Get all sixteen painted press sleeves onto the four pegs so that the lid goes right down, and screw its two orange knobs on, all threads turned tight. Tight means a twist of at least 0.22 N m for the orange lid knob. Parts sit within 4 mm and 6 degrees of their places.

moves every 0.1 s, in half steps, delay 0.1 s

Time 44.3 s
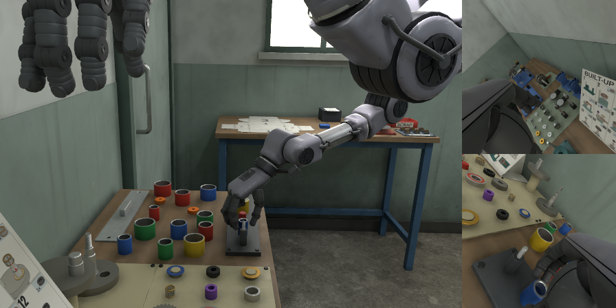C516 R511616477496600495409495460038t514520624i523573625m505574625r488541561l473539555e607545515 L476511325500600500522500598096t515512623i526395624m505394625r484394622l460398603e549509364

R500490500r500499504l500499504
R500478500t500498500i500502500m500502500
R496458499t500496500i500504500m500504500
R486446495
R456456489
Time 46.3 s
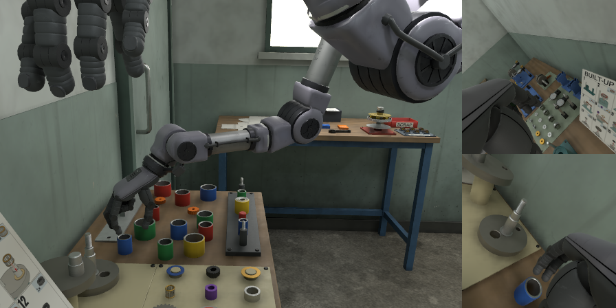C516 R442611459498600498409497459046t515516624i523577625m505577625r489540566l473538559e542553491 L476511325500600500522500598096t515512623i526395624m505394625r484394622l460398603e549509364

hold
R497500500
hold
hold
R501514498t500503500i500497500m500497500
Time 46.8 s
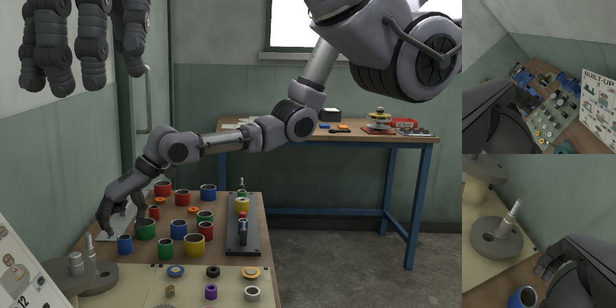C516 R440611459497600499409497459046t515516624i523577625m505577625r489540566l473538559e541552490 L476511325500600500522500598096t515512623i526395624m505394625r484394622l460398603e549509364

R503528500t500506500i500498500
R502532501t500502500i500499500m500499500
R500528500t500502500i500497500m500498500
R500518500t500503500i500496500m500495500
R500510500i500496500
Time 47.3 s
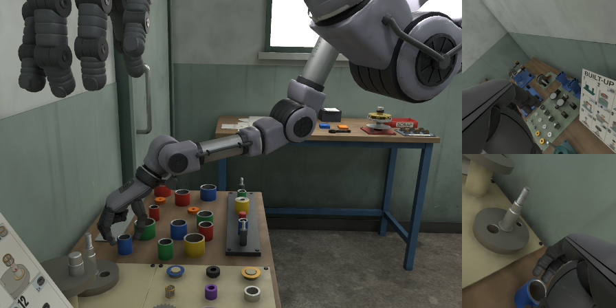C516 R441618459497600499409497459037t515521624i523573625m505573625r489540566l473538559e540552489 L476511325500600500522500598096t515512623i526395624m505394625r484394622l460398603e549509364

Rt500503500i500496500m500495500
Rt500503500i500496500m500495500
Rt500503500i500496500m500495500
Rt500499500i500496500m500500499
Ri500496500m500501499
Rt501514497i500495499m500492498r500500499l500500499
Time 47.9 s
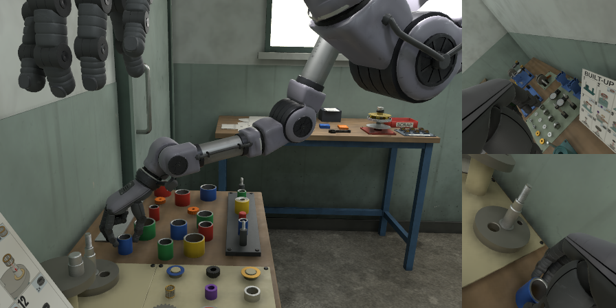C516 R440618459497600499409497459030t515522624i522567625m505568625r489540566l473538559e540552489 L476511325500600500522500598096t515512623i526395624m505394625r484394622l460398603e549509364

Rt503530491i499489496m500485495r500500497l500500497
Rt502527492i499490497m500487496
Rt502526492i499489497m500487495r500500497l500500498
Rt502528490i499488496m500486494r500500497l500500498
R500498500t503529490i499487496m500485494l500500498
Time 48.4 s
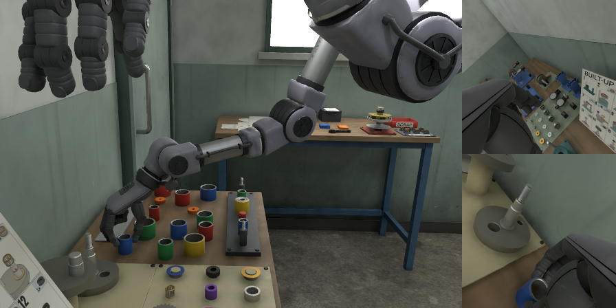C516 R441618459497600499409497459026t515525624i522567625m505566625r489540562l473538556e540552489 L476511325500600500522500598096t515512623i526395624m505394625r484394622l460398603e549509364

R500488500r500500497l500500498
R503476500t503530489m500484493l500501498
R515458503i499486495r500501497l500501498
R535448510t503531488l500501498
R567460520t504535486i499484495m500482492l500501498
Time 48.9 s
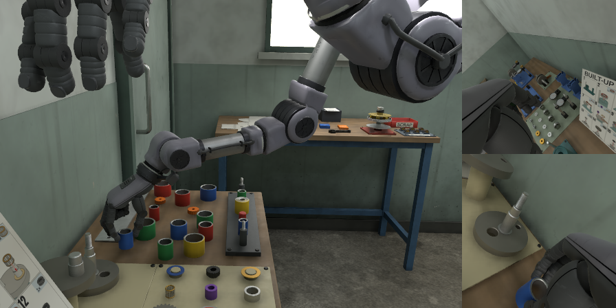C516 R444610459497600499409497459026t515526624i522566625m505567625r488541557l473539553e545554492 L476511325500600500522500598096t515512623i526395624m505394625r484394622l460398603e549509364

R592480526t504537484i499482494m500480491r500501499
R607490529500500500500l500501499
R608490527r500501499
R605488528r500501499
R605488528
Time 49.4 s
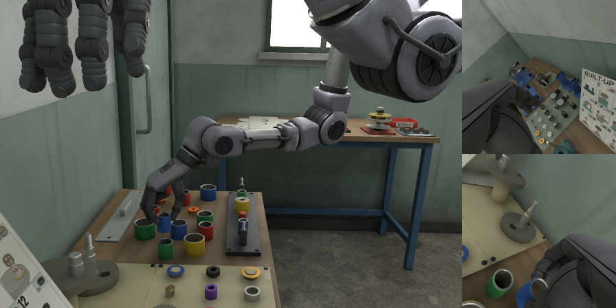C516 R469606466496600499409496459025t515526624i522566625m505567625r488542556l472540551e571556505 L476511325500600500522500598096t515512623i526395624m505394625r484394622l460398603e549509364

R605490528
R605490528
R605490528
R596492527
R580492522
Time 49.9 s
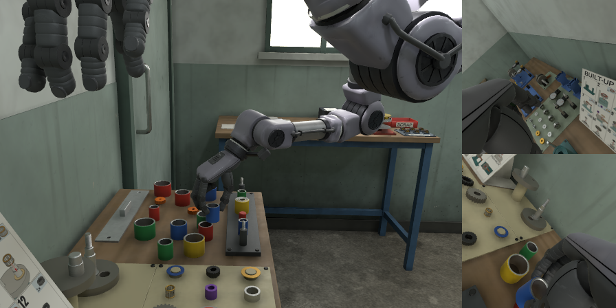C516 R497603474496600499409496459025t515526624i522567625m505567625r488543556l472540551e598549514 L476511325500600500522500598096t515512623i526395624m505394625r484394622l460398603e549509364

R566494517
R545496512
R527496507
R512498504
hold
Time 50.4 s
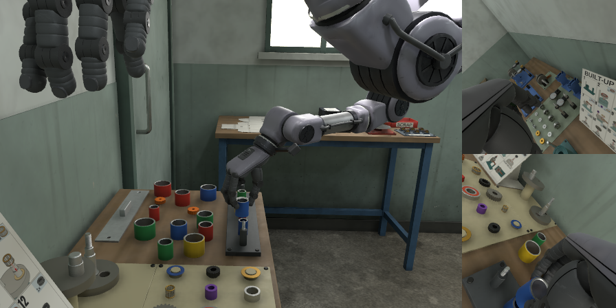C516 R511602477497600499409496459025t515526624i522566625m505567625r488543556l472540551e609543516 L476511325500600500522500598096t515512623i526395624m505394625r484394622l460398603e549509364

hold
hold
R500512497502500501500
R500522497506500502500
R500522497
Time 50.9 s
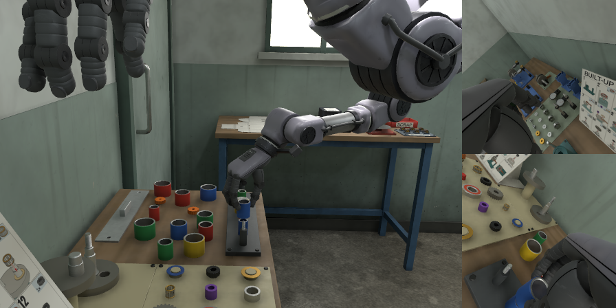C516 R511604477496600501409497459025t515526624i522567625m505567625r488543556l472540551e610544514 L476511325500600500522500598096t515512623i526395624m505394625r484394622l460398603e549509364

R500520500
R500526503
R500532500
R501536498
R500536500t503529490i499487496m500484493
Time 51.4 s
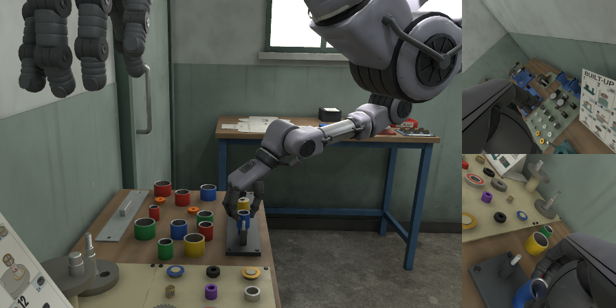C516 R511612477496600501409497459025t515526624i522567625m505567625r488543556l472540551e609545512 L476511325500600500522500598096t515512623i526395624m505394625r484394622l460398603e549509364

R500524500t501510498i500495499m500494498
R500512500t500499500i500501500m500501500
hold
Ri500501500m500501500
Rt500500499i500501500
Rt500498500i500503500m500502500
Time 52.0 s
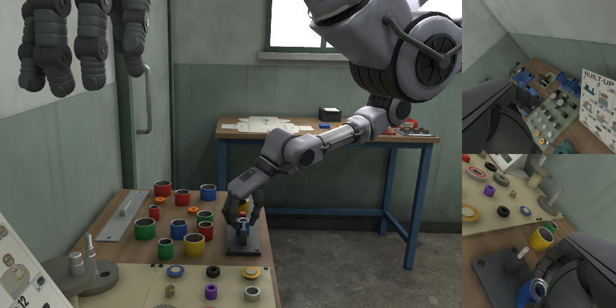C516 R511616477496600501409497459030t515523624i522569625m505569625r488543556l472540551e608545512 L476511325500600500522500598096t515512623i526395624m505394625r484394622l460398603e549509364

Rt500493500i501507500m500507500r500499503l500499502
Rt500491500i501510500m500510499r500499505l500498505
Rt500494500i501507500m500506500r500499505l501498505
Rt500498500i500502500r500499506l500499505
Rr500499505l500500504
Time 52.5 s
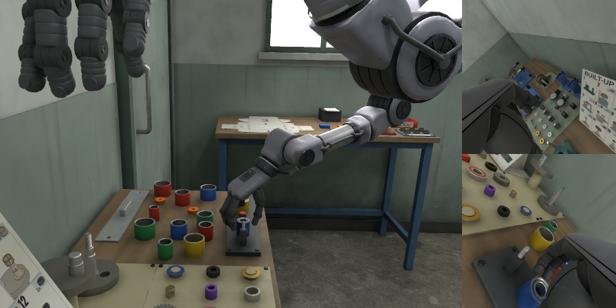C516 R511616477496600501409497459048t515515624i523578625m505578625r488541562l473538557e608545512 L476511325500600500522500598096t515512623i526395624m505394625r484394622l460398603e549509364

R500490500r500499504
R497478500t500499500i500501500m500502500
R494456501t500496500i500504500m500504500
R484444501m500504500r500500501
R452460503
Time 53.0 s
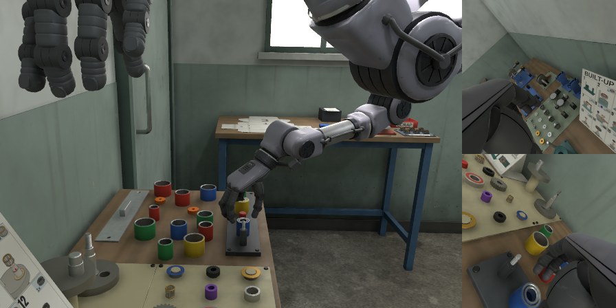C516 R510607477496600501409497459053t515513624i524581625m505581625r489540566l473538559e608545514 L476511325500600500522500598096t515512623i526395624m505394625r484394622l460398603e549509364

R417486503497500500500
R400504503
R399514504498500499500
R404518503498500499500
R407516503
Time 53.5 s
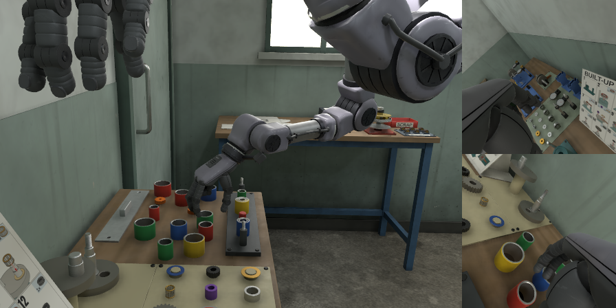C516 R485608478497600499409497459054t515512624i524581625m505582625r489540566l473538559e583551519 L476511325500600500522500598096t515512623i526395624m505394625r484394622l460398603e549509364

R422514503
R440510502497500500500
R462508502
R477504501
R490502500
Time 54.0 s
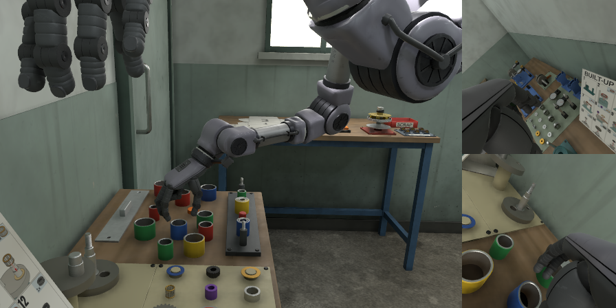C516 R470611479497600498409496459054t515512624i524581625m505582625r489540566l473538559e569553518 L476511325500600500522500598096t515512623i526395624m505394625r484394622l460398603e549509364

hold
hold
hold
R501514498t500503500i500498500m500498500
R501526498t500504500
R500530500t501510500i500496500m500496499r500500498l500500499
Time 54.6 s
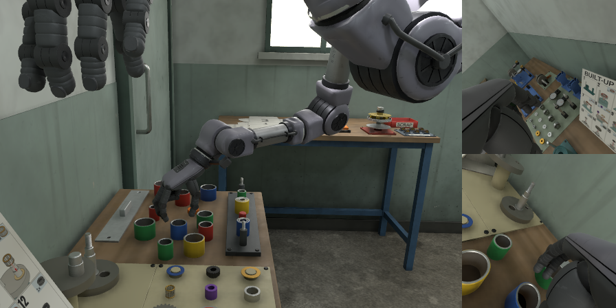C516 R470613479497600498409496459052t515513624i524580625m505581625r489540566l473538559e569553516 L476511325500600500522500598096t515512623i526395624m505394625r484394622l460398603e549509364

R500528503503500500500t500502500i500498500m500497500r500499500l500499500
R502522501t500503500i500495500m500495500
R501512498500500500500t500498500i500495500m500496500r500500501l500500501
Rm500495500
Ri500496500m500495500
